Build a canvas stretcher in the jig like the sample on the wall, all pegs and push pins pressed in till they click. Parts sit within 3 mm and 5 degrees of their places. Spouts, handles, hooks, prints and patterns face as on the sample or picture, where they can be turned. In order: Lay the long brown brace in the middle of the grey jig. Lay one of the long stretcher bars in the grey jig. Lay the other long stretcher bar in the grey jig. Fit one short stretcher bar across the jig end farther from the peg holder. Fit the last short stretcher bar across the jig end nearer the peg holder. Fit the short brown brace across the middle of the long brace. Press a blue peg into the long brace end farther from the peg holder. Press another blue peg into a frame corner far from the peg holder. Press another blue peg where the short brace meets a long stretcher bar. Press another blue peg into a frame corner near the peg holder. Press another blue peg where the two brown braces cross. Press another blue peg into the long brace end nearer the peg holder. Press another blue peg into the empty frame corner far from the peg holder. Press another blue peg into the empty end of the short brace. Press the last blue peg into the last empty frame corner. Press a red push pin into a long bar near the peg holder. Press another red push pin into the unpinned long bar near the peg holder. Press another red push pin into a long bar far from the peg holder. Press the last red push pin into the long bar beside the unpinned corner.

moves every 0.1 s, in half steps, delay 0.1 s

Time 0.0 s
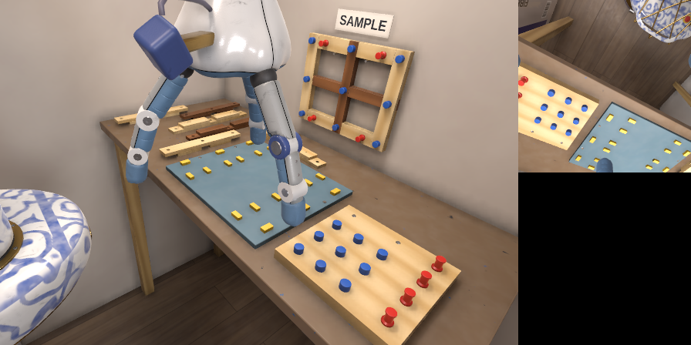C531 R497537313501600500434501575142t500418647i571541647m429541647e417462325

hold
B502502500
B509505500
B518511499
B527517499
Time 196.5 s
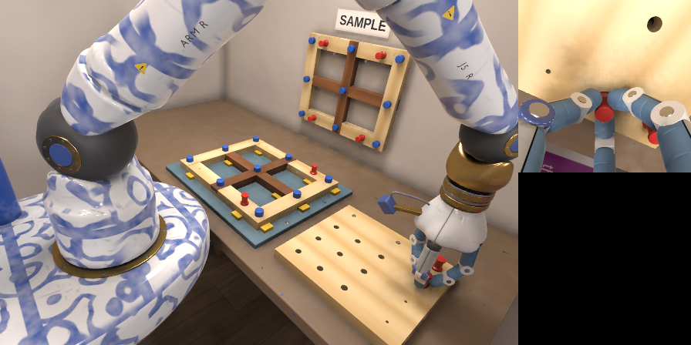C531 R575597337500600500575500566009t500488647i510506648m488507647e510486333

Rt500515491i481489486m519489487
Ri481489487m518489488
hold
Rt500514493i482490488
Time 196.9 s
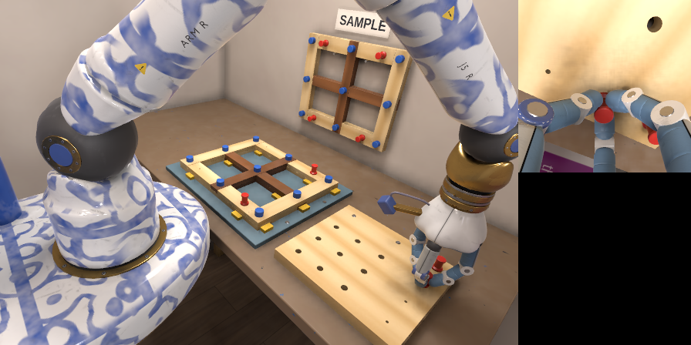C531 R575597337500600500575500566006t500489646i508505646m489506646e510486333

hold
R500498500
R500490500
R500480500
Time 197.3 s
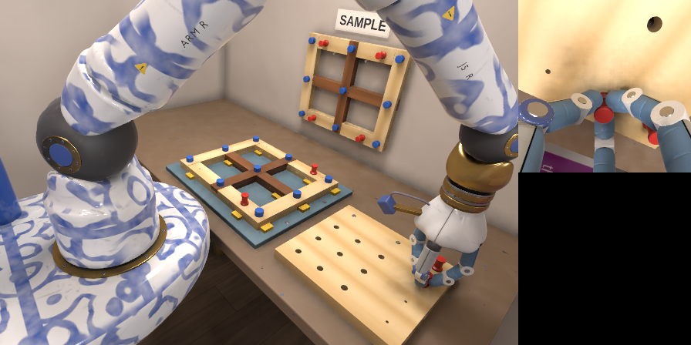C531 R575597337500600500575500566006t500489646i508505646m489506646e510486333

R500468500
R498458502
R486448523
R473448548
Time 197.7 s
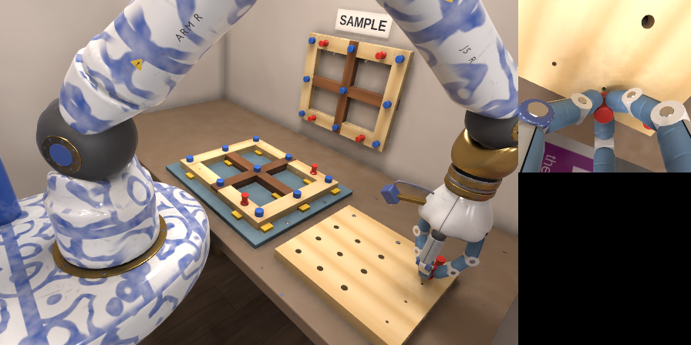C531 R575591338500600500575500566006t500489646i508505646m489506646e507483333

R458466576
R449488590
R447500599
R447500599
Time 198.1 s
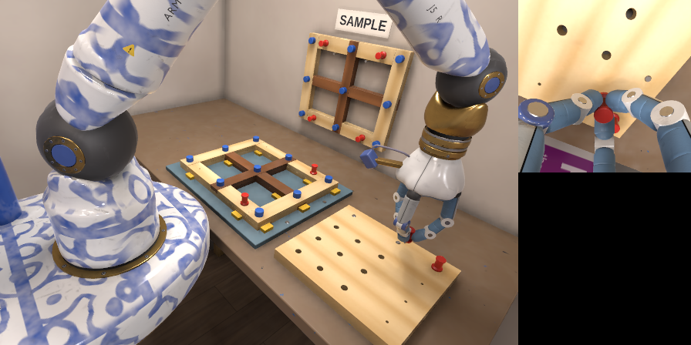C531 R567584352501600500575500566006t500489646i508505646m489506646e500477339

R447500599
R445500599
R445498599
R445498599
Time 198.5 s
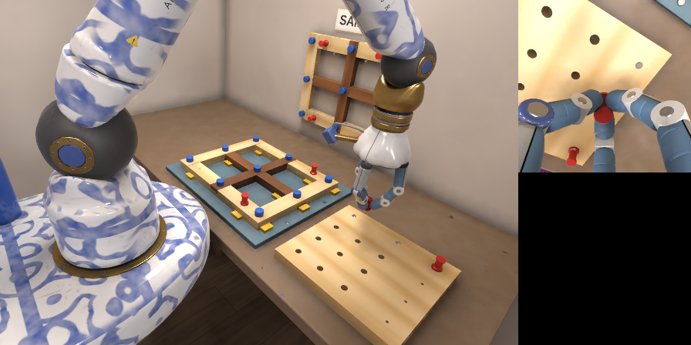C531 R556584372501600500575500566006t500489646i508505646m489506646e495474347

R447500599
R447500599e492500532
R447500599
R446500597
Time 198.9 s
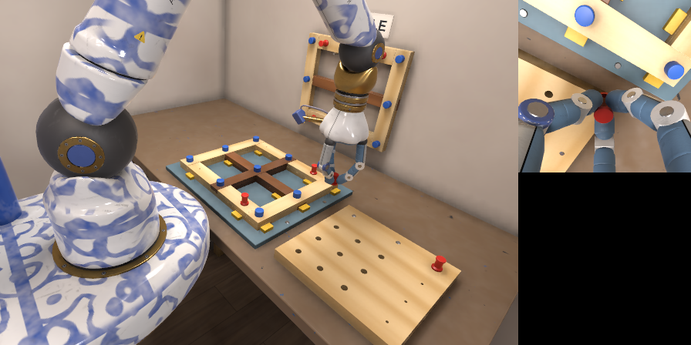C531 R545584393500600500575500566006t500489646i508505646m489506646e491473355

R447500599
R447500601
R445500599
R445498599
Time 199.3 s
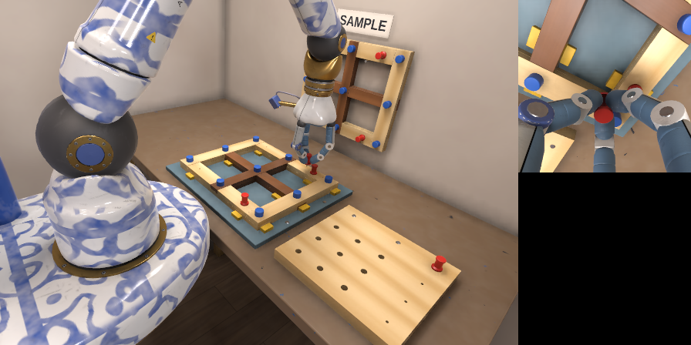C531 R534584414500600500575500566006t500489646i508505646m489506646e490474364

R445498599
R447500599500500500500
R447504601
R448508596
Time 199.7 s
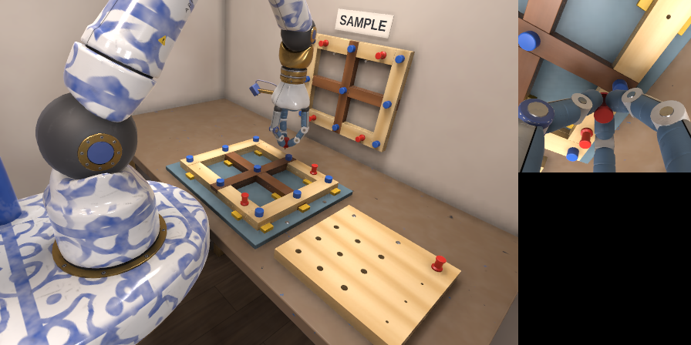C531 R522584435500600500575500566006t500489646i508505646m489506646e488478375

R460520574
R473528548t500514492i483490489
R488522523
hold
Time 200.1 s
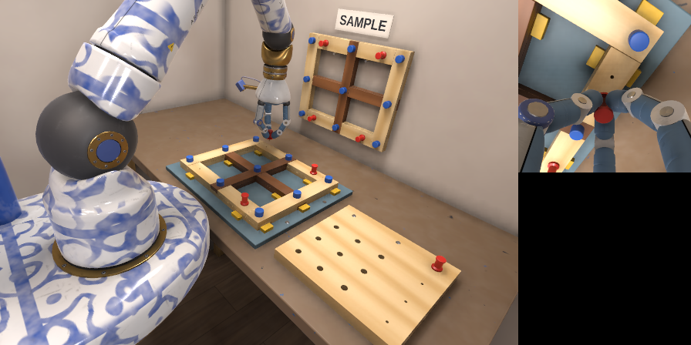C531 R514587451500600499575500566006t500489646i508505646m489506646e488484386

R500500500
hold
hold
R498506502
